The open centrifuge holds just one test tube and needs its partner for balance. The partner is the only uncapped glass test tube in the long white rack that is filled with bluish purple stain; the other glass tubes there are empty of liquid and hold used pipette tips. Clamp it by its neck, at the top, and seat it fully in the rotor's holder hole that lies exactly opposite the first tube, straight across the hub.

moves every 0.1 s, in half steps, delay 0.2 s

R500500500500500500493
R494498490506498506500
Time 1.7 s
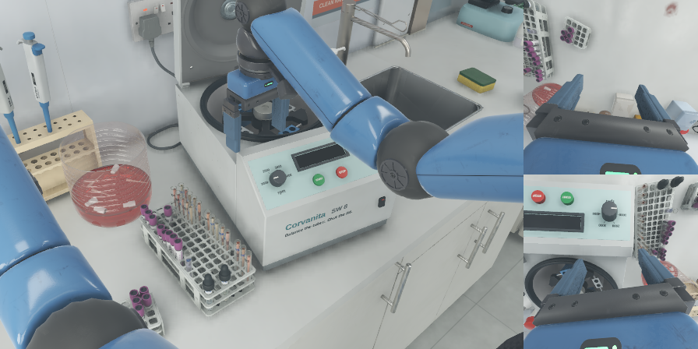C540 R503629429500600500424500435094e553594371 L421626359500600500424500435094e470593301

R485494475515496514478
R474490453519492516500 L501498498
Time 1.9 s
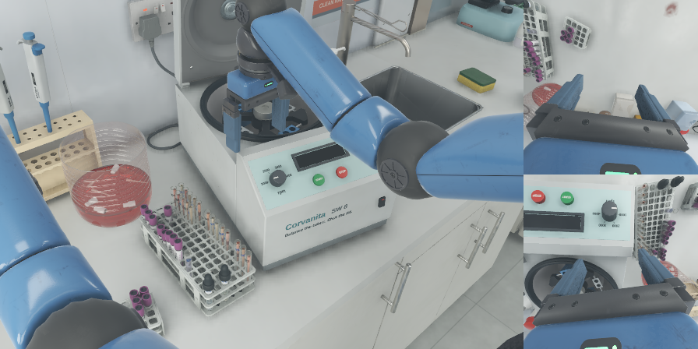C540 R503629429500600501424500435092e553594371 L421627359500600500424500435094e470593301

R465488433518488517482
R458492418514486515500
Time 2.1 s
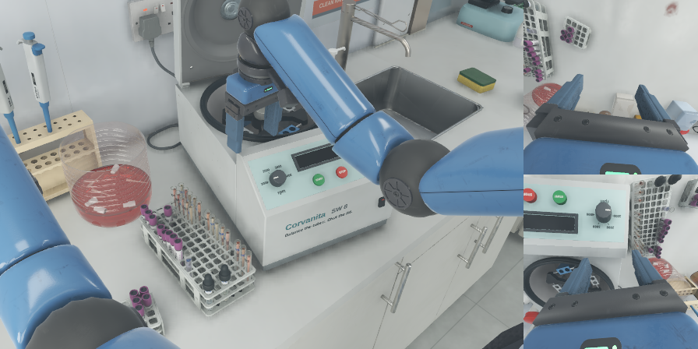C540 R501628426494600507425500433072e554598368 L421627359500600500424500435094e470593301

R456498412513484514481
R454512416514484515500
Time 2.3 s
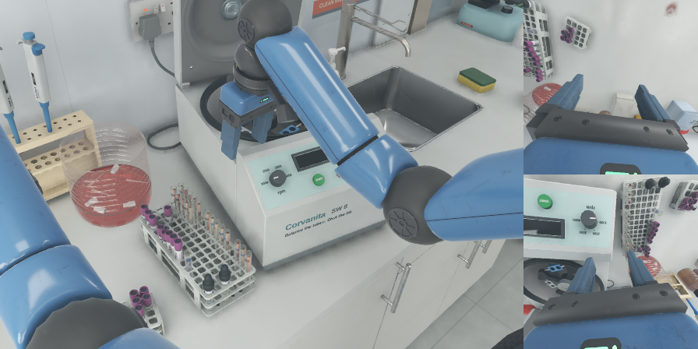C540 R496627417487598513429500430055e555604362 L421626359500600500424500435094e470593301

R455532423515484518487
R461552436511484513500
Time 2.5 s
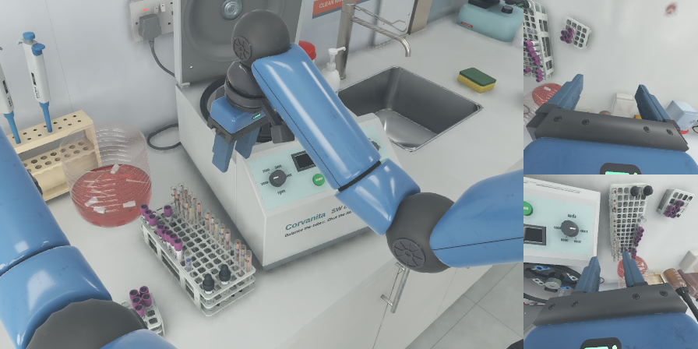C540 R491627408481597517433500425039e555609355 L421626359500600500424500435094e470593301

R468570447505486507500
R473580459501486503500
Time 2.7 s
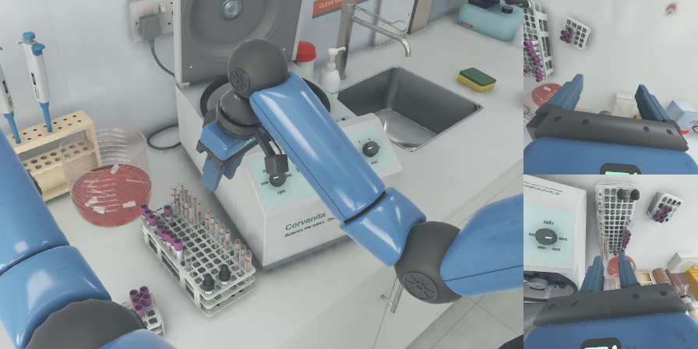C540 R486631400473594521438500421028e558614348 L421627359500600500424500435094e470593301

R475582467500486500500
R480570475500488500500
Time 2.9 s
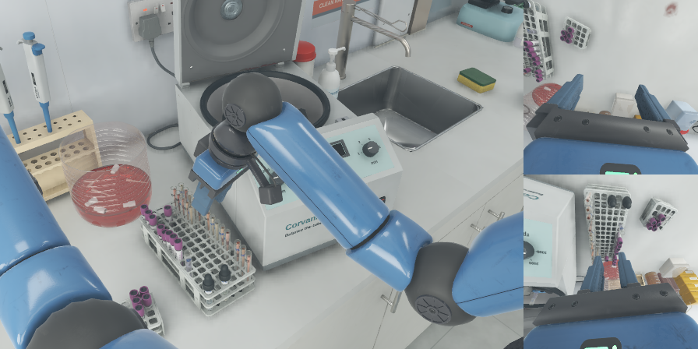C540 R483640394471593521442500418028e560618343 L421626359500600500424500435094e470593301

R488550481
R494526490
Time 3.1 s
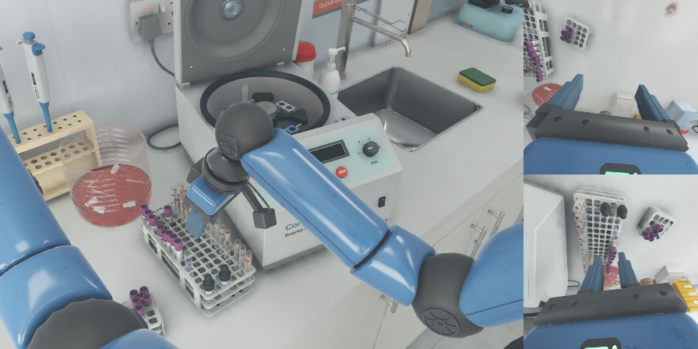C540 R481649391470593519447500415028e562620340 L421626359500600500424500435094e470593301

R499508495
hold
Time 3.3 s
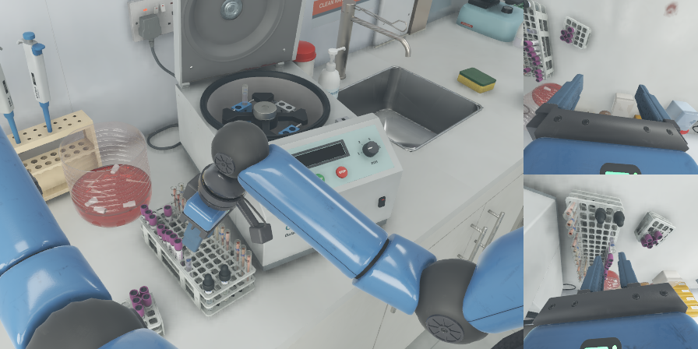C540 R479653389470593519448500415028e563620338 L421627359500600500424500435094e470593301

hold
R499502502
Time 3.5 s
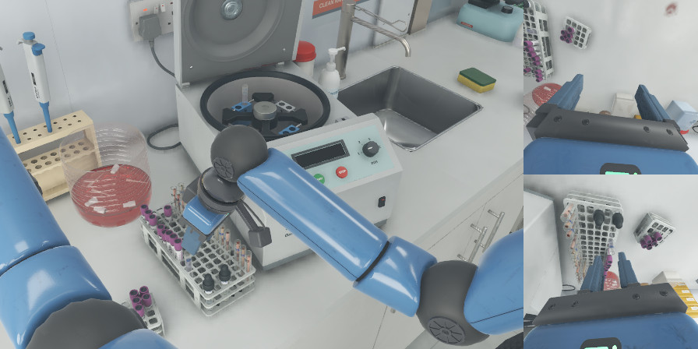C540 R479654389469593519448500415028e563621338 L421627359500600500424500435094e470593301

R491520504
R484536504
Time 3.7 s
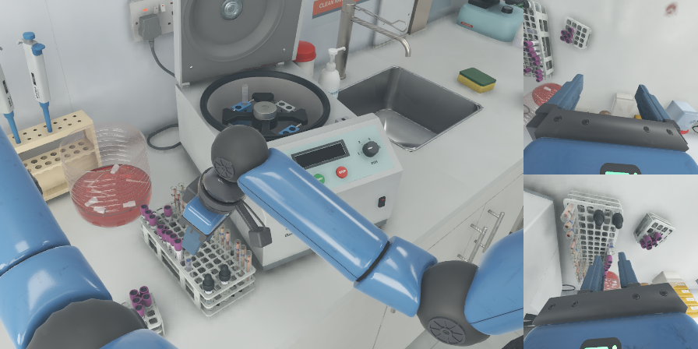C540 R479654389469593519448500415028e563621338 L421626359500600500424500435094e470593301

R481546505
R482546508
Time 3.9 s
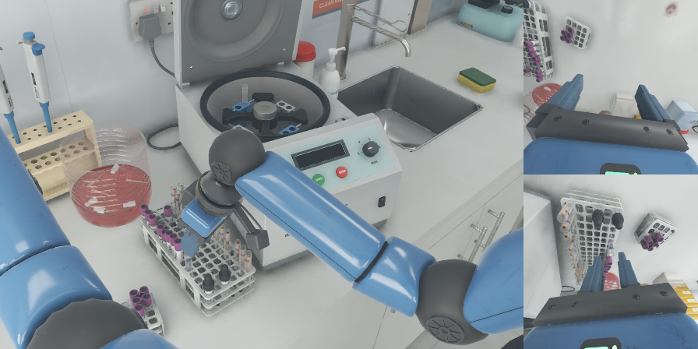C540 R478657390470593519448500415028e563620338 L421626359500600500424500435094e470593301

R486538508
R492528507
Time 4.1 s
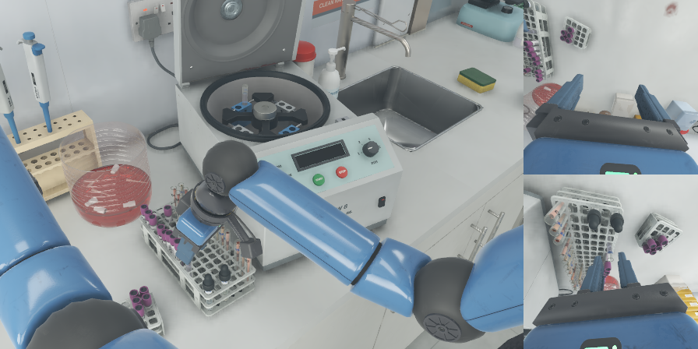C540 R476662390470593519448500415028e562620338 L421627359500600500424500435094e470593301

R496516502
hold
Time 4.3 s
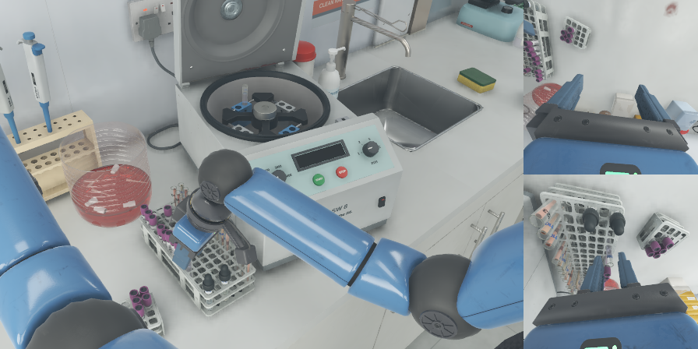C540 R474666391470593519448500415028e561619339 L421627359500600500424500435094e470593301

hold
R500498500500500500495
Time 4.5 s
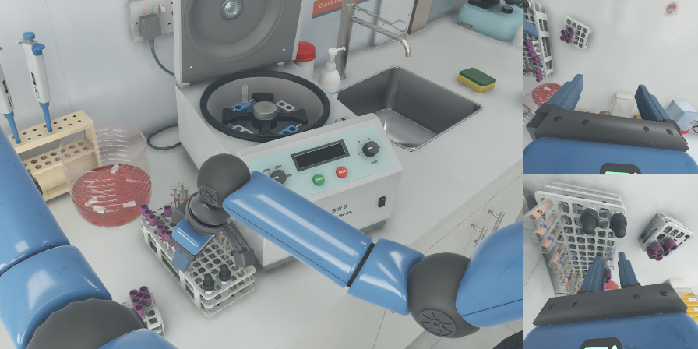C540 R474667391470593519448500415028e560619339 L421627359500600500424500435094e470593301

hold
hold
hold
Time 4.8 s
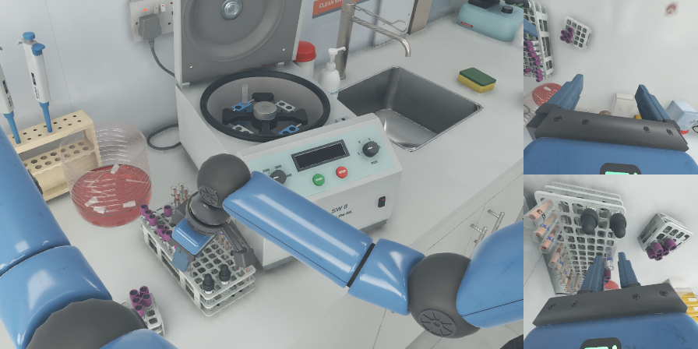C540 R474667391469593519448500415028e560619339 L421626359500600500424500435094e470593301

R501498498500500500495
hold
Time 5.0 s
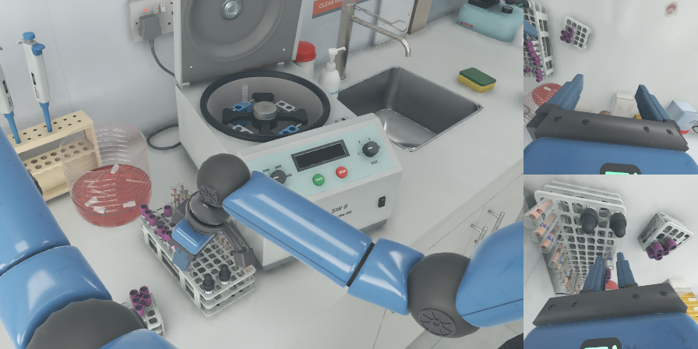C540 R474667391470593519448500415023e560619339 L421627359500600500424500435094e470593301

R500500500500500500495
hold
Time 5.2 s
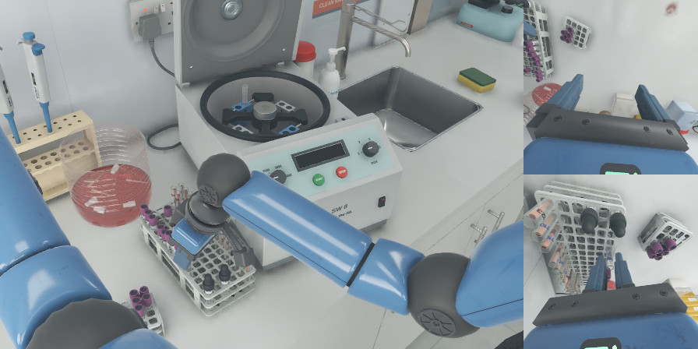C540 R474667391470593519448500415018e560619339 L421627359500600500424500435094e470593301

R500500500500500500496
hold
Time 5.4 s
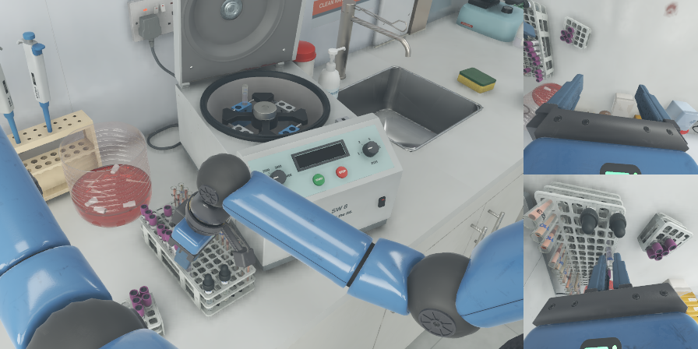C540 R474667391470593519448500415013e560619339 L421626359500600500424500435094e470593301

R501498498500500500497
hold
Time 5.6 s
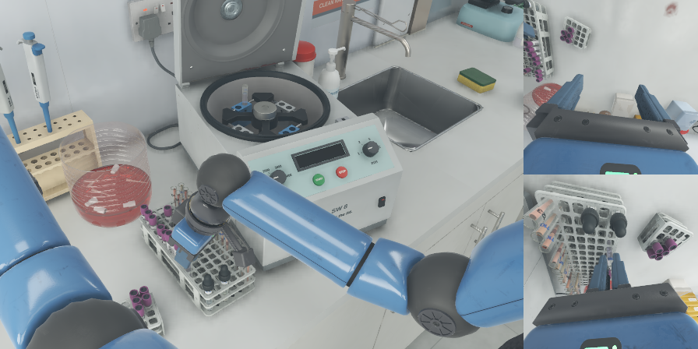C540 R474667391470593519448500415011e560619339 L421627359500600500424500435094e470593301

R500496500
R500482500
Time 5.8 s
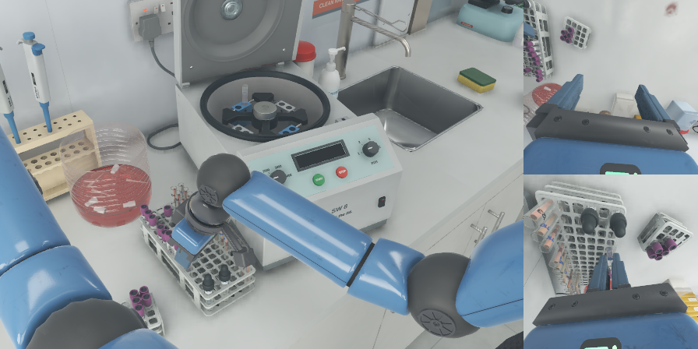C540 R474667391470593519448500415011e560619339 L421627359500600500424500435094e470593301

R500464500
R500448500
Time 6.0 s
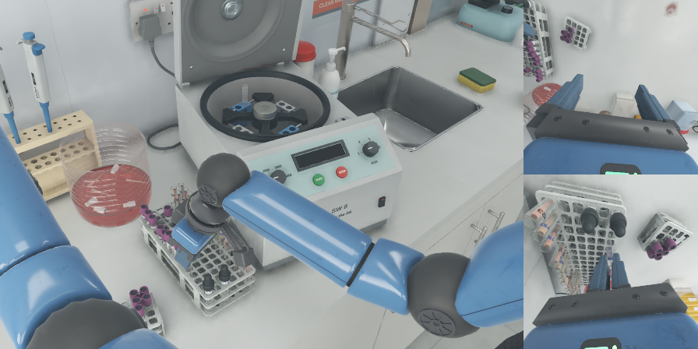C540 R474667391470593519448500415011e560619339 L421627359500600500424500435094e470593301

R500436500
R500426500
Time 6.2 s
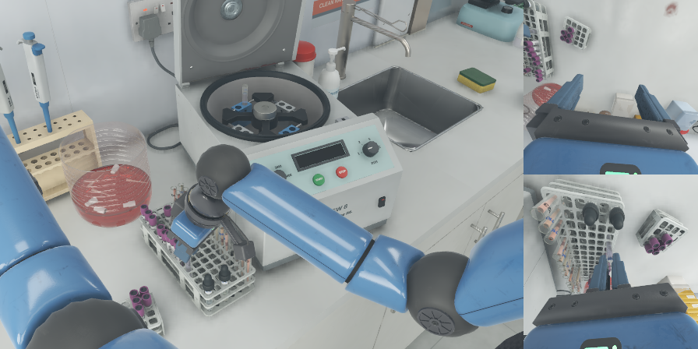C540 R474662391470593519448500415011e560619339 L421627359500600500424500435094e470593301

R500422500
R501436498
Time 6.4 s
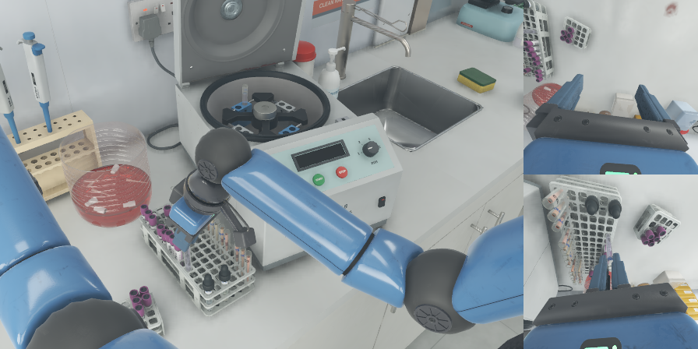C540 R474654391469593519448500415011e559618340 L421627359500600500424500435094e470593301

R500456500
R500480500
